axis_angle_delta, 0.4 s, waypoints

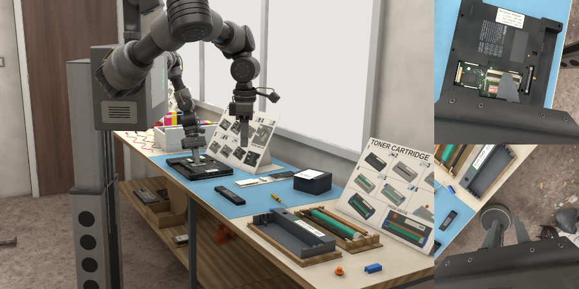R 450 -290 1142, 0 0 -100, 0 -100 0, 30. L 195 514 843, 23 -37 -90, -85 -52 0, 0. Base. Camera 500 -1608 1457, -10 97 -24, 100 10 0

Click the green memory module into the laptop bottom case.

right position: 0.0 0.0 0.0
left position: -0.1 0.2 0.0
